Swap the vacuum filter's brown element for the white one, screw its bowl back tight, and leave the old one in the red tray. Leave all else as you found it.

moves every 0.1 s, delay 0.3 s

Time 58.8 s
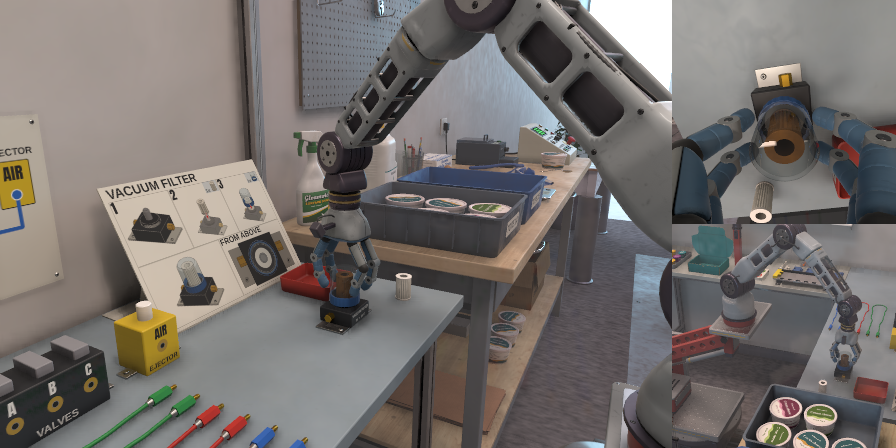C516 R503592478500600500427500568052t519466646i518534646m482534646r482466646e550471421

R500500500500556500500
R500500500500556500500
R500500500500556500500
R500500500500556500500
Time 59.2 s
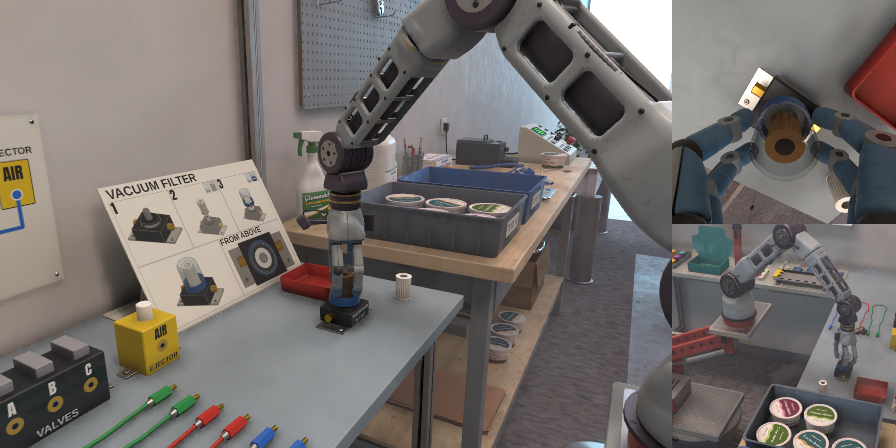C516 R503592478500600500501500600052t519466646i518534646m482534646r482466646e550471421

R500500500500556500500
R500500500500556501500
R500500500500556501500
R500499500500556500500
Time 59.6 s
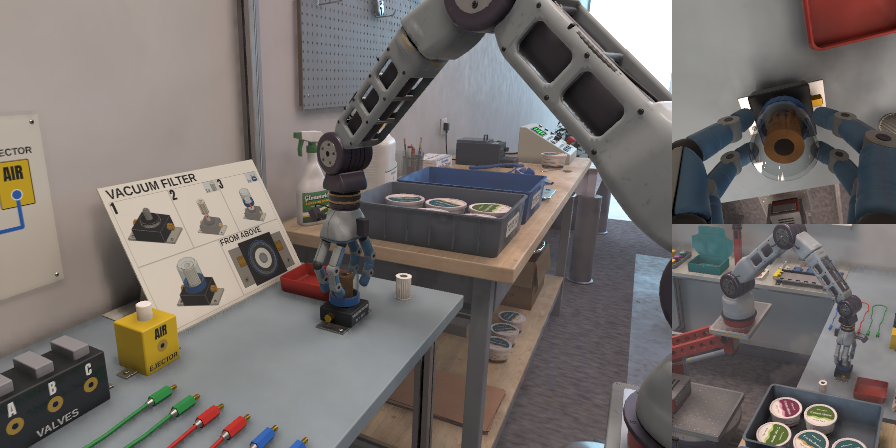C516 R503592478500600500574500567052t519466646i518534646m482534646r482466646e550471421

R500500500500555500500
R500500500500550500500
R500500500500541500500
R499500500500524500500
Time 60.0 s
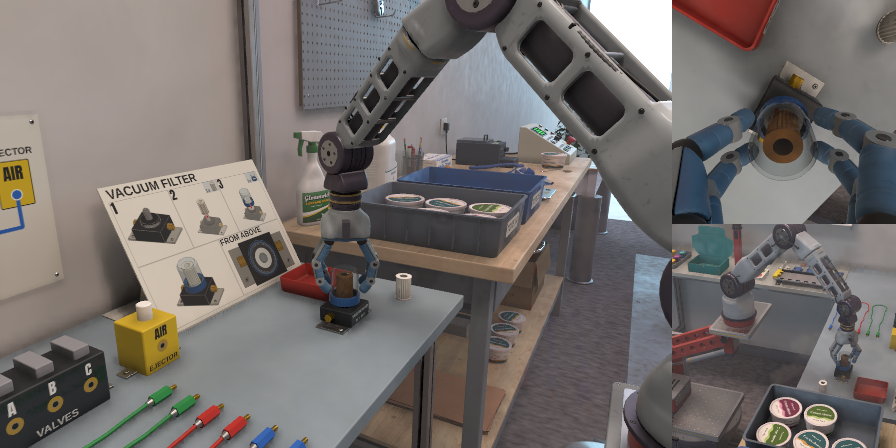C516 R503592478500600500600500492052t519466646i518534646m482534646r482466646e550471421

R500500500500509500500
hold
hold
Rt500501500i500499500m500499500r500501500
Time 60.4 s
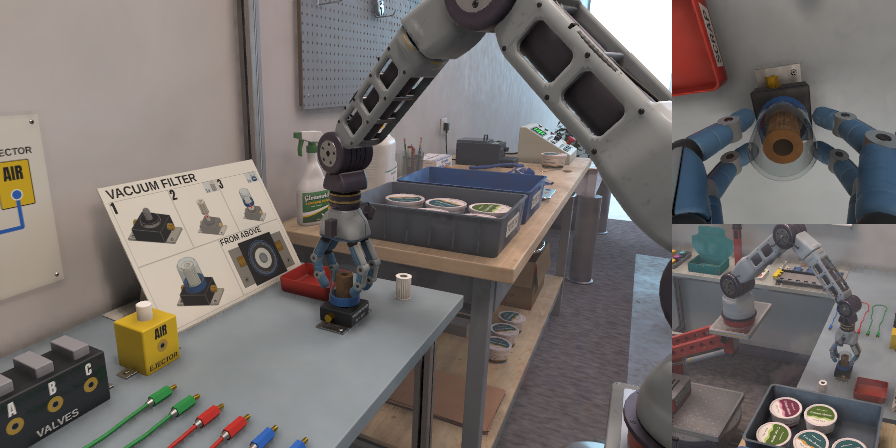C516 R502592478500600500579500438052t519466646i518534646m482534646r482466646e550471420

Rt500505500i500496500m500495500r500505500
Rt500508500i500492500m500492500r500508500
R500500500500498500500t500510500i500490500m500490500r500510500
R500500500500488500500t500510497i500485496m500485496r500515496
R500500500500476500500t500521492i500470489m500469488r500532488
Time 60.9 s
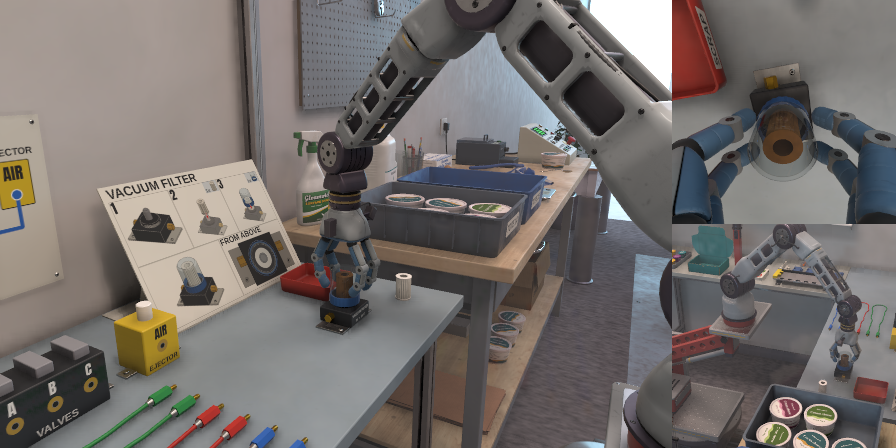C516 R503592478500600500578500437048t519468646i518532646m482532646r482468646e550471420

R500500500500462500500t500530487i500458480m500457479r500543479
R500500500500451500500m500459480
R500499500500446500500i500460481
R500499500500445500500
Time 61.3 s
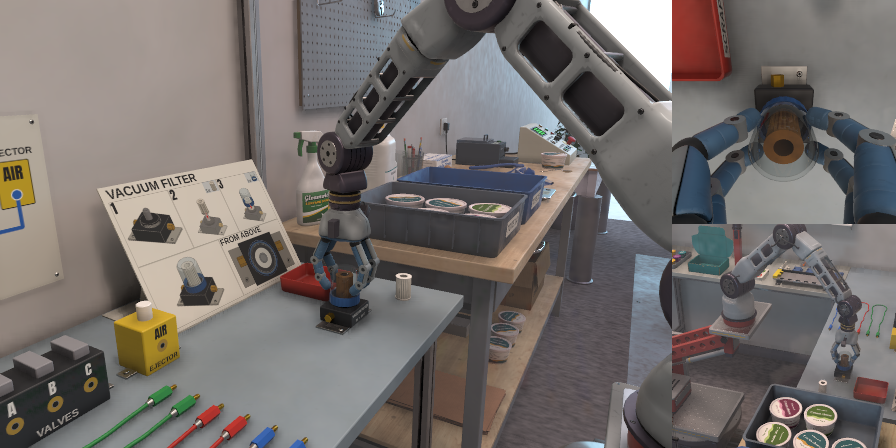C516 R502592478500600500591500458040t519472646i518528646m482528646r482472646e550471421

R500499500500445500500
R500499500500445500500
R500499500500446500500
R500499499500446500500
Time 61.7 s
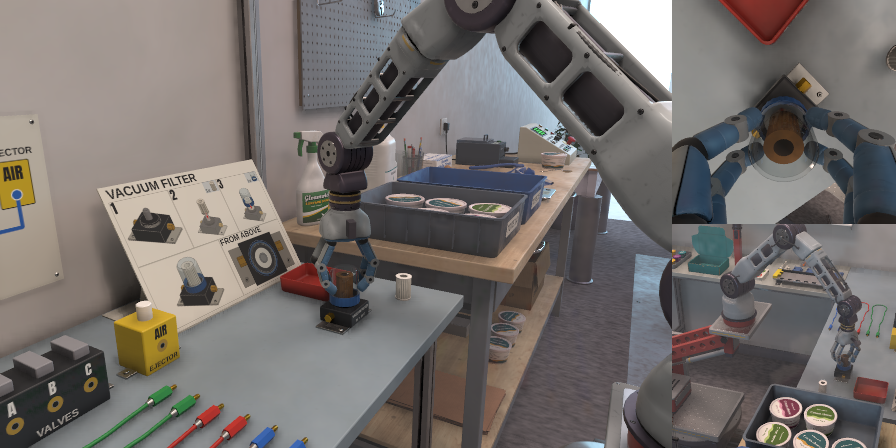C516 R502592478500600500594500534039t520473646i518528646m482527646r482472646e550471421

R500498499500445500500
R500498500500445500500
R500497500500445500500
R500497499501446500500
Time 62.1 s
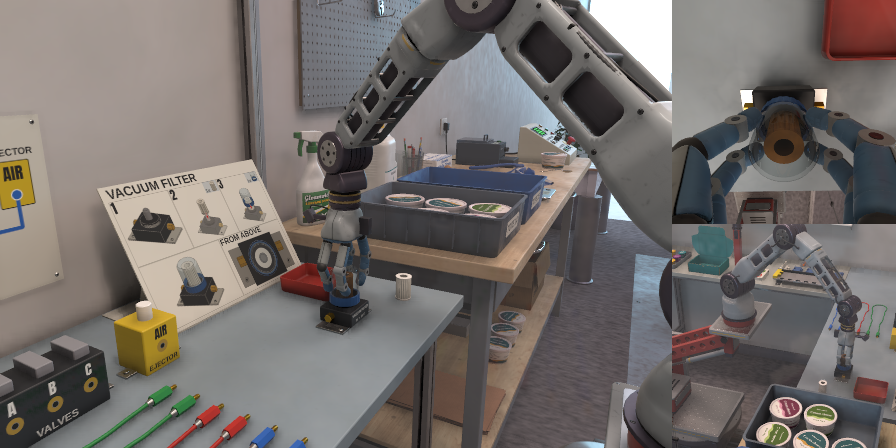C516 R502592478500600500541500591039t520473646i518528646m482528646r482472646e550471421

R500497499501452500500
R500496500500460500500
R500497500500476500500
R500500500500491500500
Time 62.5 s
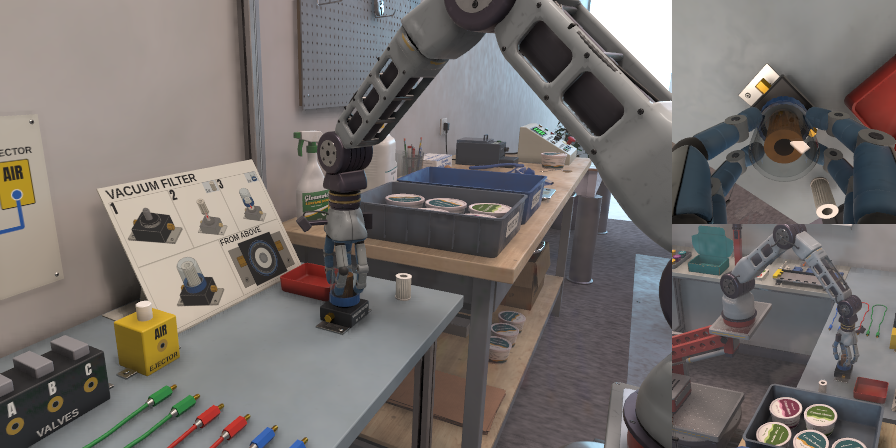C516 R502592478500600500464500593039t520473645i518528646m482528646r482472646e550471421

hold
hold
R500490500500504500500
R500477500500508500500
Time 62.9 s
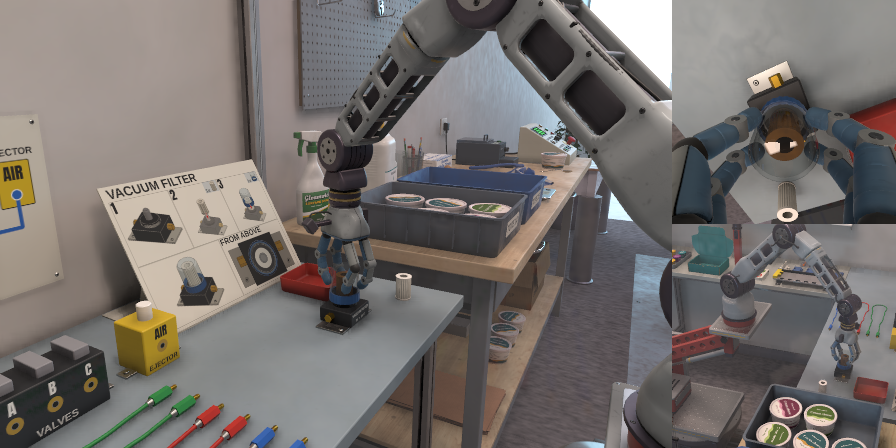C516 R502591478500600500438500579039t520473645i518528646m482528646r482472646e550470420

R501462499500512500500
R500455498499516500500
R496459495500519500500
R491473490500519500500
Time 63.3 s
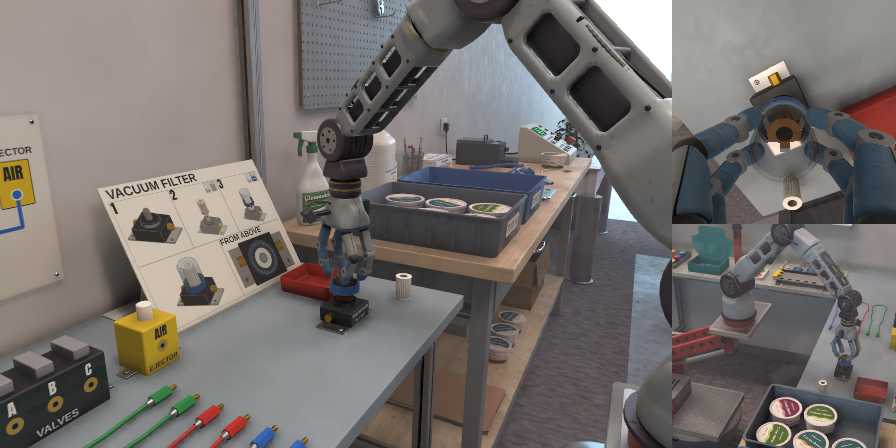C516 R502585478500600500445500583039t520473645i518528646m482528646r482472646e551468419

R486487485500519500500
R484495482499519500500t498527489i501460481m501460481r501541480
R483499480499519500500i501460481m501460481r501541480
R483500480500519500500i501460481m501460481r501541480
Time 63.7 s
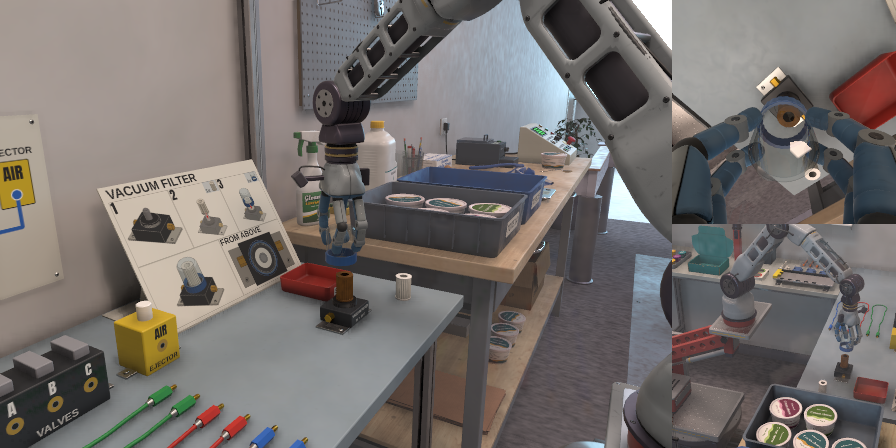C516 R500570475500600500469500595039t520473645i518528646m482528646r482472646e555462412

R483500480500519500500i501460481m501459481r501541480
R483500480500519500500i501460481m501459481r501541480
R483502480500518500500i501460481m501459481r501541480
R483506480499518500500i501460481m501459481r501541480
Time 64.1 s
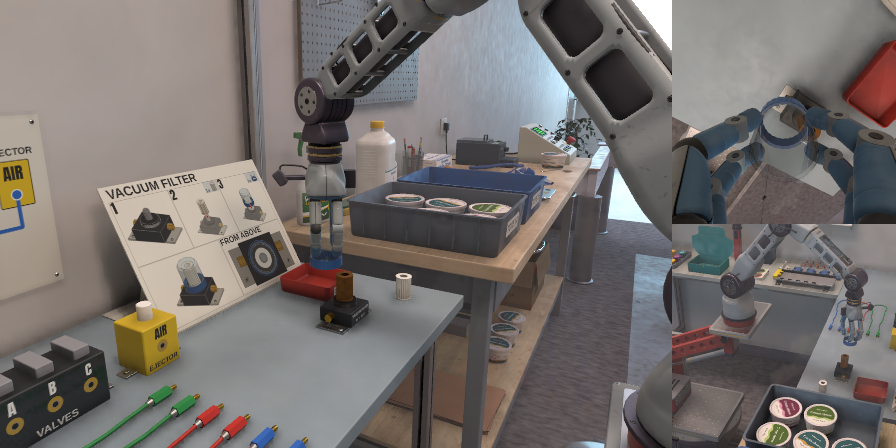C516 R493570467500600500497500600039t519473646i518528646m482528646r482472646e552461408

R485521483499516500500i501460481m501459481r501541480
R488537487500513500500i501460481m501459481r501541480
R493549492500508500500i501460481m501459481r501541480
R498550497500503501500i501460481m501459481r501541480
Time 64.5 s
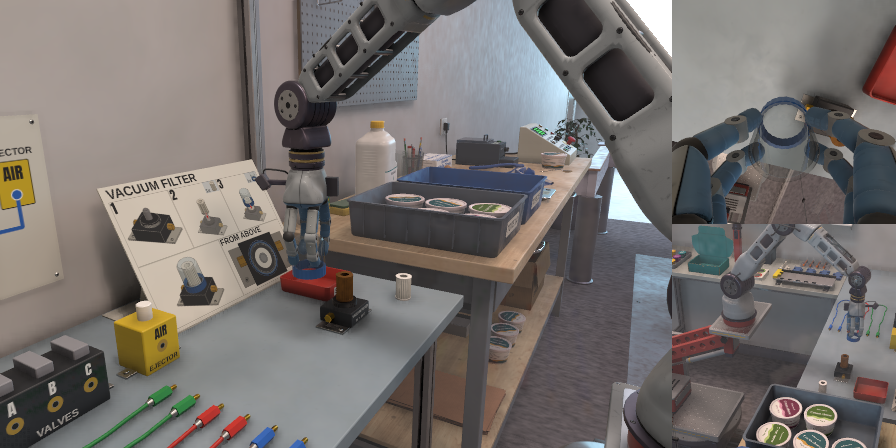C516 R486572458500600500524500597039t519473646i518528646m482528646r482472646e549462405

R500541500i501460481m501459481r501541480
R500527500i501460481m501459481r501541480
R500513500i501460481m501459481r501541480
R500504500i501460481m501459481r501541480
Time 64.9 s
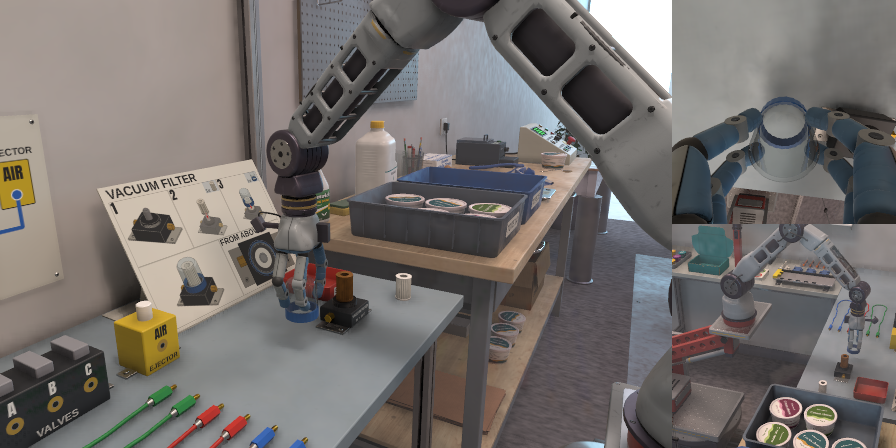C516 R483592455500600500533500594039t519473646i518528646m482528646r482472646e541468408

Ri501460481m501459481r501541480
Ri501460481m501459481r501541480
R500501500i501460481m501459481r501541480
R500506500i501460481m501459481r501541480
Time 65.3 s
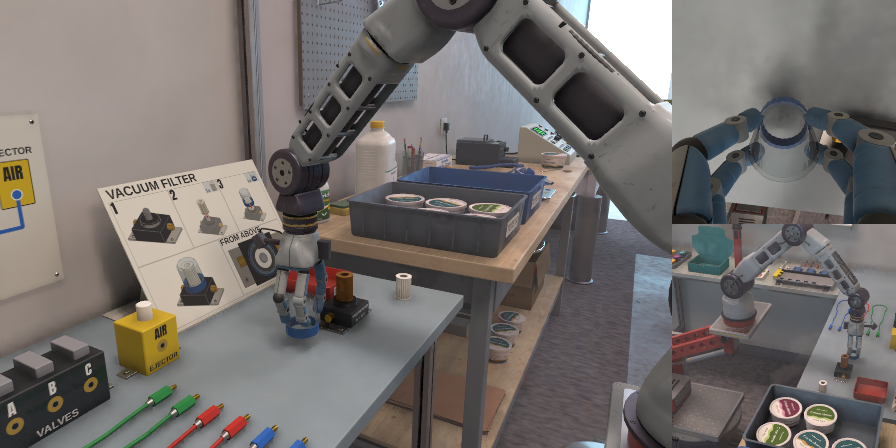C516 R483597455500600500533500594039t519473646i518528646m482528646r482472646e539471411

R500511500i501460481m501459481r501541480
R500512500i502460481m502459481r502541480
R500511500i502460481m502459481r502541480
R500508500i502460481m502459481r502541480
R500506500i502460481m502459481r502541480
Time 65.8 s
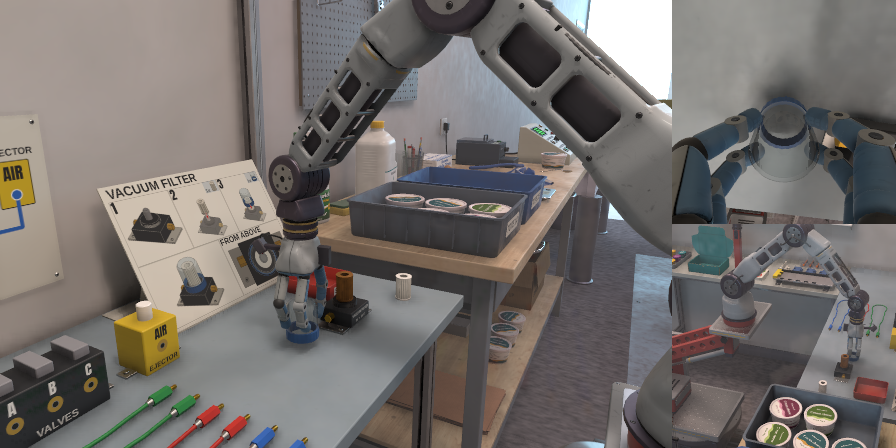C516 R483600455500600500533500594039t519473646i518528646m482528646r482472646e538473411

R500503500i502460481m502459481r502541480
Ri502460481m502459481r502541480
R500503500i502460481m502459481r502541480
Ri502460481m502459481r502541480
R500500500i502460481m502459481r502541480
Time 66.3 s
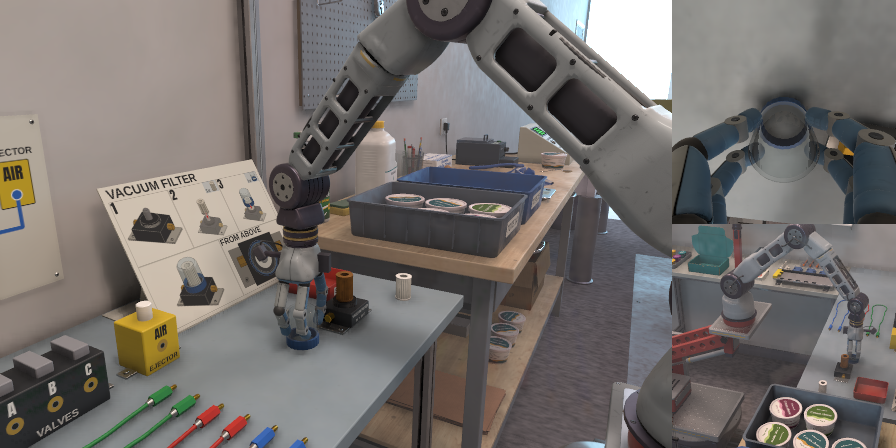C516 R483602455500600500533500594039t519473646i518528646m482528646r482472646e537474412

Ri502460481m502459481r502541480
Ri502460480m502459480r502541480
Ri502460480m502459480r502541480
Rt499524491i501465484m501464484r501536484
R500502500t500510498i501484496m501484496r501516496
R500503500t500499500i500500501m500500501r500500501
Rr500499500
Ri500501500m500501500
Rt500500499
Rt500499500i500502500m500501500r500499500
R500495500t500494500i500506500m500506500r500494500
R500485500t499491501i500509500m500509500r500491500
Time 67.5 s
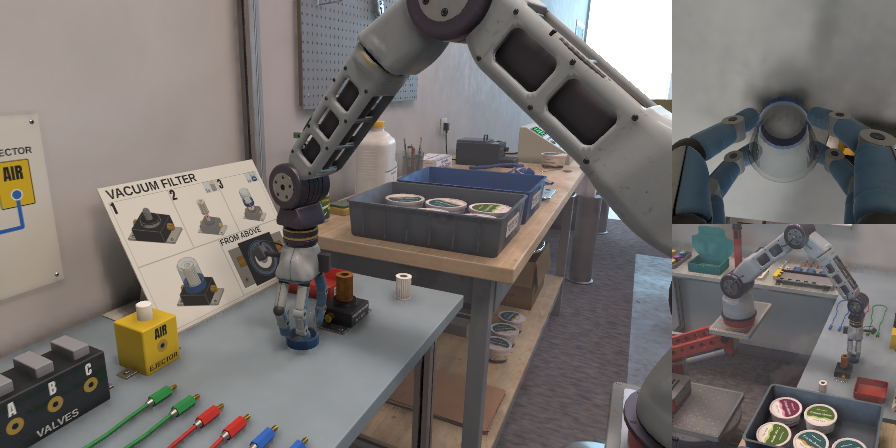C516 R483603455500600500533500594044t519470646i518530646m482530646r482470646e537474412

R502471502501501502500t499492501
R504461505502501504500t499497500i500504500m500504500r500496500
R508459509503501509500i500501500m500501500
R511464513504500513500t500501500
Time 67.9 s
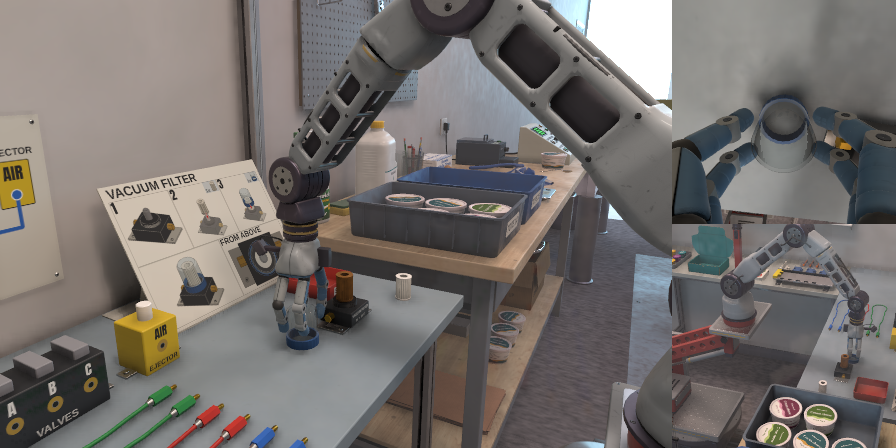C516 R483599455500600500533500594057t519463646i518536646m482536646r482464646e538473411

R515472517505501515500r500500501
R516481519506501516500
R516491521505501516500
R517499521505501515500
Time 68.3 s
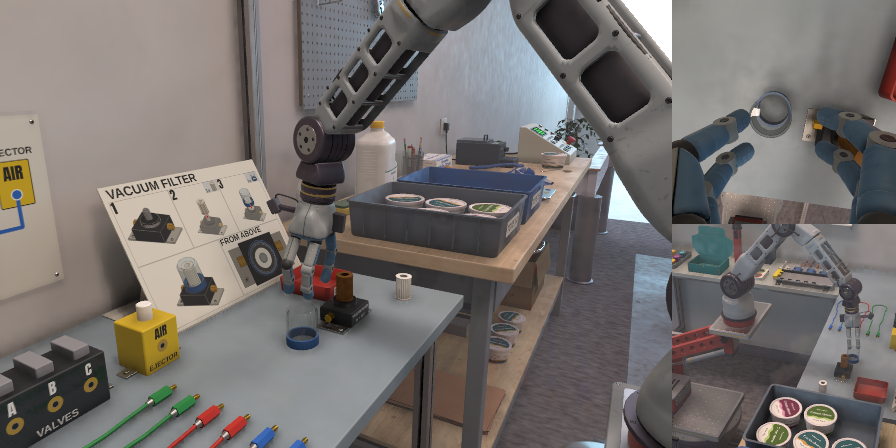C516 R487582460485599505534500594060t518462646i518538646m482539646r482462646e549463407

R516504521505501514500
R515504519505500512500
R514505518505500511500
R513505516505500510500
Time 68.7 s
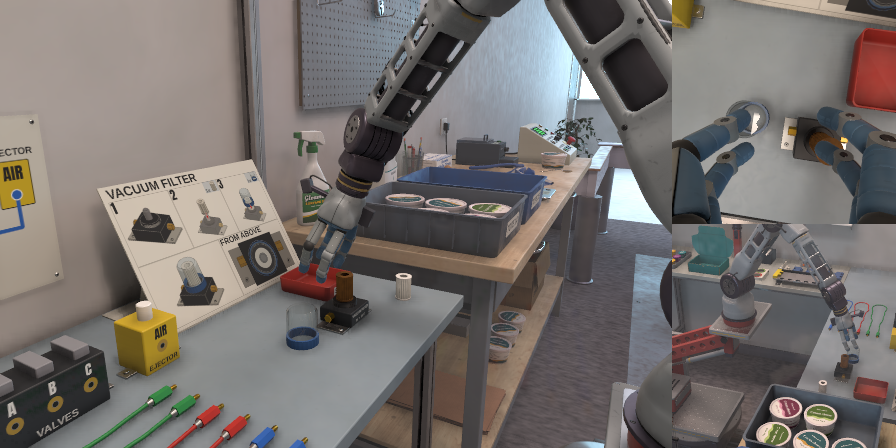C516 R493579469463592513536501593060t518462646i518538646m482539646r482461647e560457407

R510505514504500509500
R508503512504500507500
R505502508503500505500
hold
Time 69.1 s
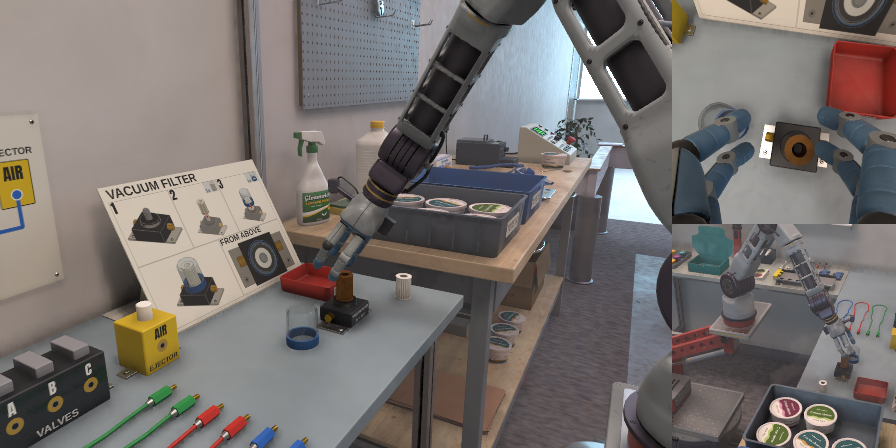C516 R498581476450584519536501593060t518462646i518538646m482539646r482462647e565457411

hold
hold
R500506500t500503500i500497500m500497500r500503499
R501513500t500506500i500494500m500494500r500506499
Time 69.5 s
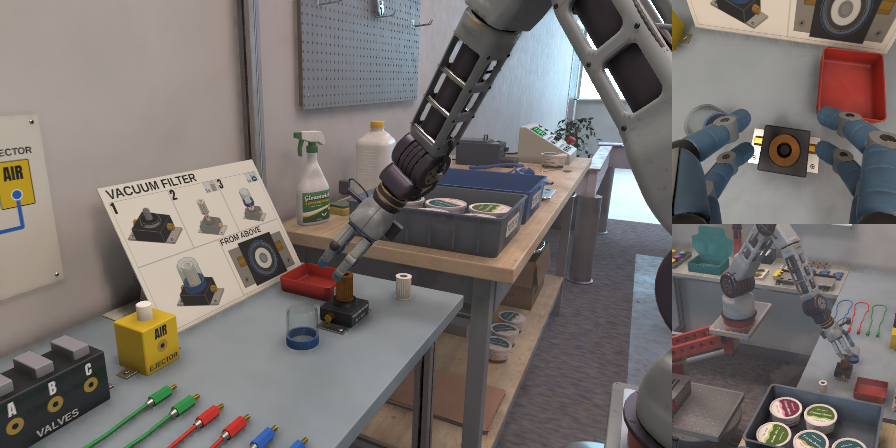C516 R500582479445581521536500593060t518462646i518538646m482539646r482462647e566458414

R501516500t500509500i500491500m500491500r500509500
R500512500t500510500i500489500m500489500r500511500
R500507500t500511500i500488500m500488500r500511500
Rt500511500i500489500m500489500r500512500
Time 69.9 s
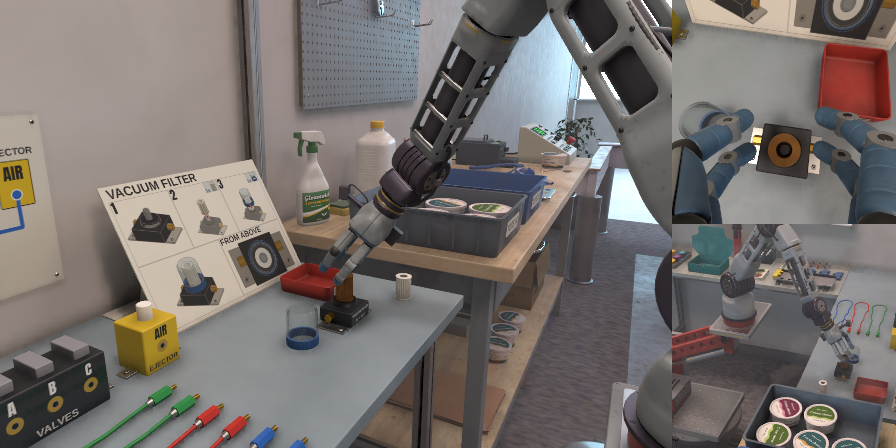C516 R500585479445581521536500593053t518466646i518535646m482535646r482465646e566460415

Rt500502500i500498500m500498500r500503500
Rt500505498i500493498m500493498r500508498
Rt500507497i500489496m500488496r500513496
Rt500509497i500487496m500485495r500515495
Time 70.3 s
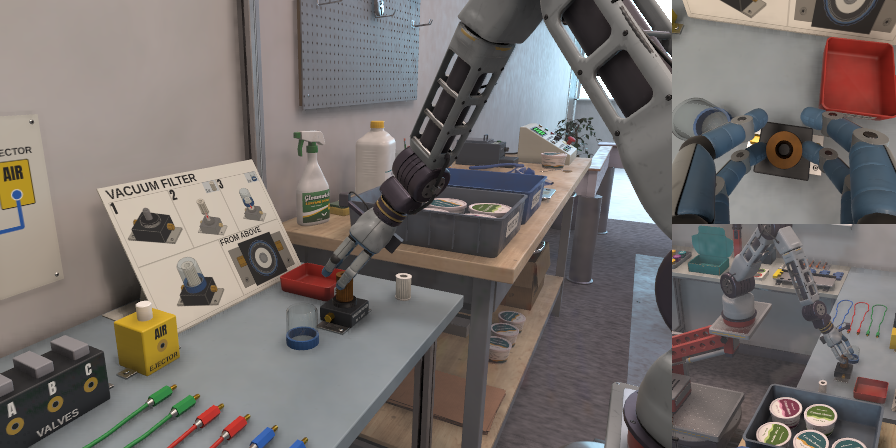C516 R500588479445581521536500593027t518480646i518522646m482523647r482477647e564461417

hold
Ri500496499
R500499500i500499500m500487496
R500492500
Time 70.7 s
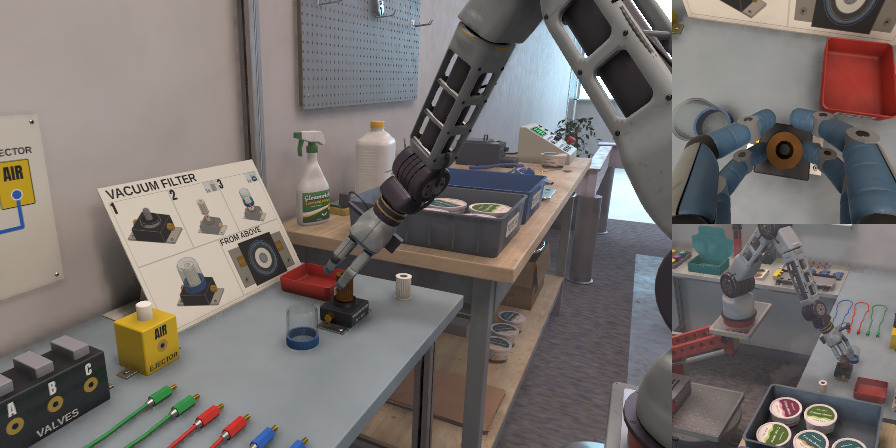C516 R500588479445581521536500593009t518487644i518512643m482522646r482478646e564461417

R500484500
R500476500
R498473504
R493476518500501500500
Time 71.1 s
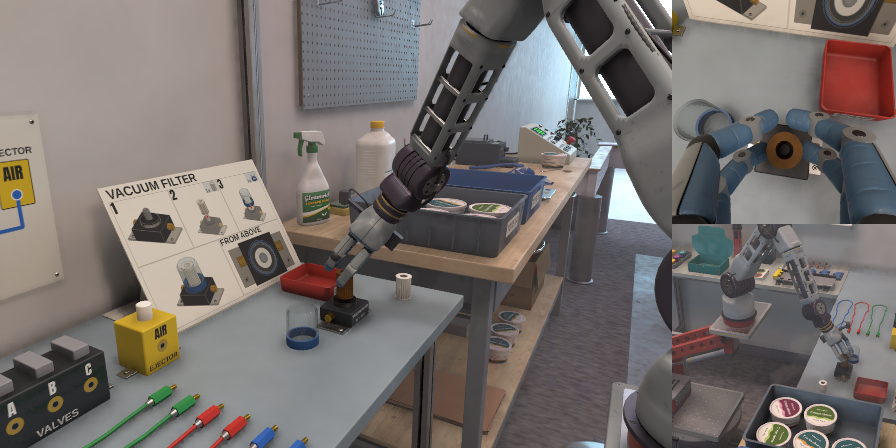C516 R500586479445581521536500593006t518488643i518510642m482522646r482478646e565461417

R487484535500502501500
R483492545500502502500
R481497548501502502500
R481501549501503502500
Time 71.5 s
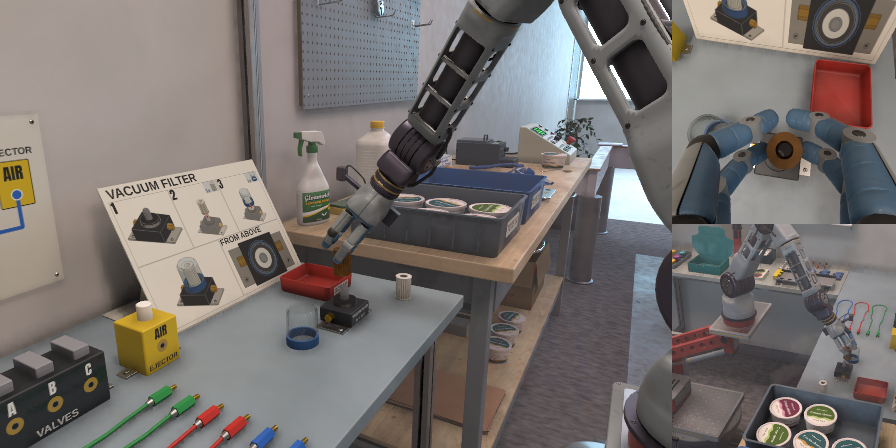C516 R498576484445581522537500593006t518488643i518510642m482522646r482478646e567457413

R482505547501503502500
R485517541501502502500
R487528532
R492529518501501501500
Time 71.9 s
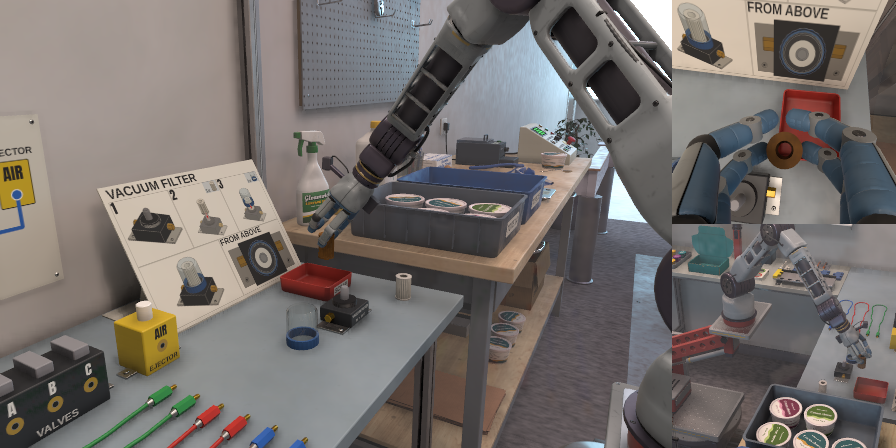C516 R490575504444579524540501592006t518488643i518510642m482522646r482478646e563466423

R497522507
R500512501
hold
hold
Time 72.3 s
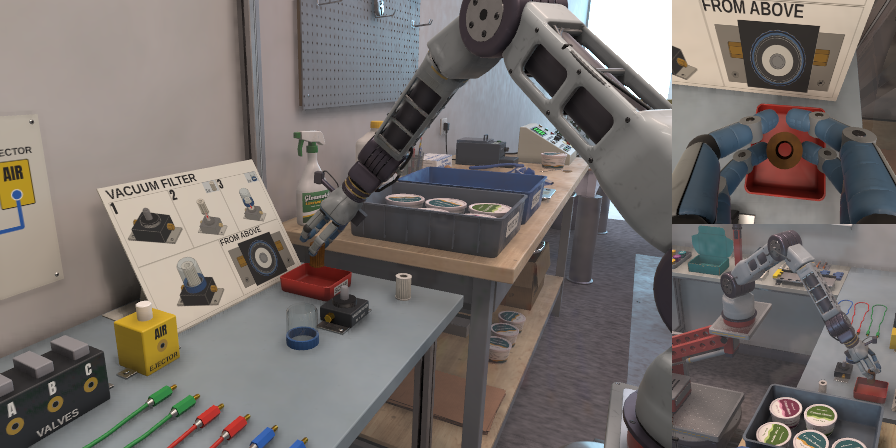C516 R486585516443578525541501591006t518488643i518510642m482522646r482478646e558478434

hold
R500509500
R500518500
R500524500
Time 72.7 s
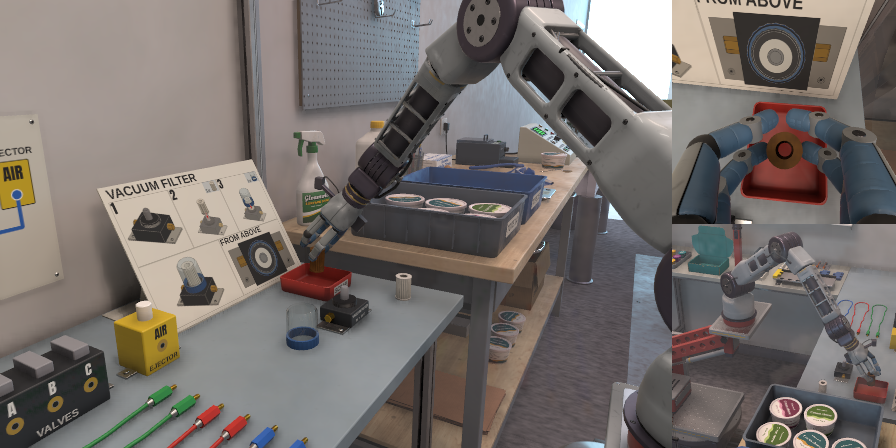C516 R486587516443578526541500591006t518488643i518510642m482522646r482478646e558479435

R500521500
R500517500
R500509500
R500504500
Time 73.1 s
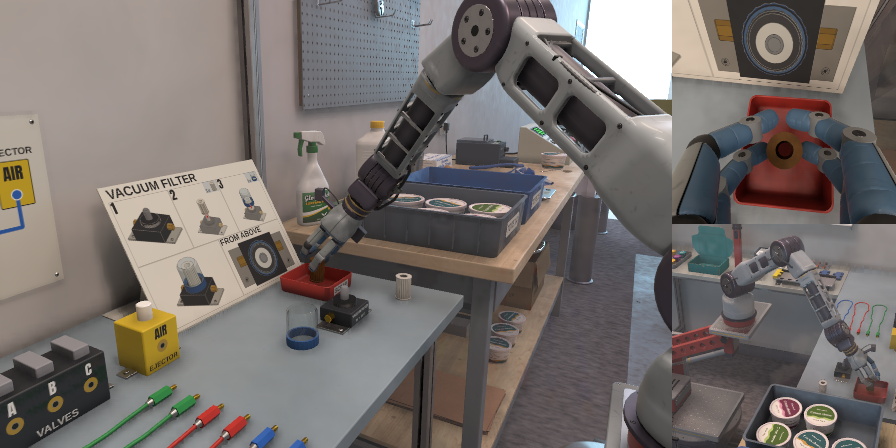C516 R486595516443578526541500591006t518488643i518510642m482522646r482478646e557482437

hold
hold
Rt500497501i500502501m500489497r500511497
Rt500488502i500513503m500500499r500500499
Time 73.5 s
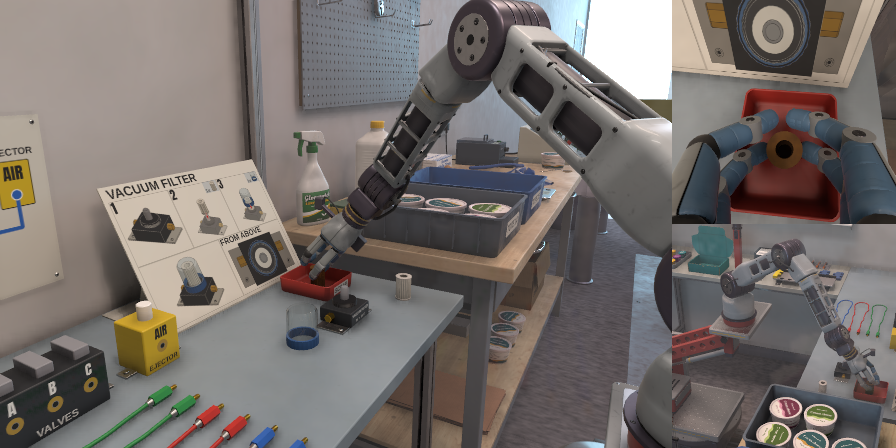C516 R486598516443578526541500591006t518488643i518510642m482522646r482478646e556485439

Rt500478503i500524504m500512501r500488500
Rt500478503i500525503m500515501r500484501
Rm500515501r500484501
R500499500m500508500r500492500
R500490500t500498500
R501479500
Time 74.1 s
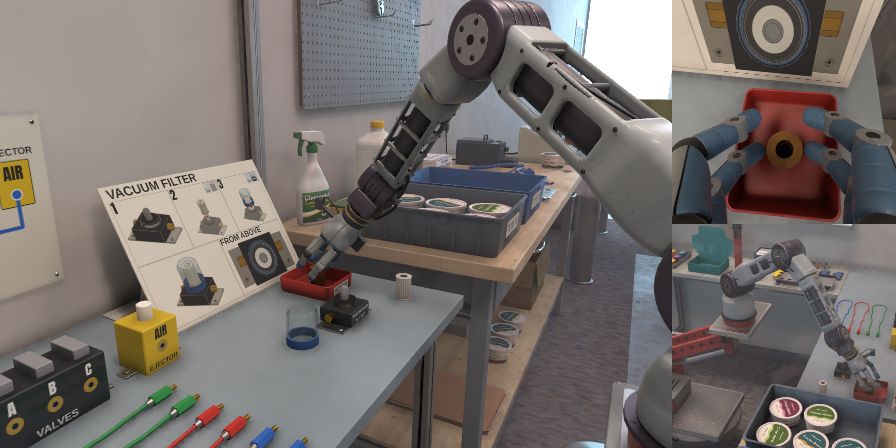C516 R486598516443578526541500591045t518468646i518529646m482530646r482470646e556485439

R508467498500501500500i500501500
R517462495500502500500
R533471492500503499500
R545488489499505498500
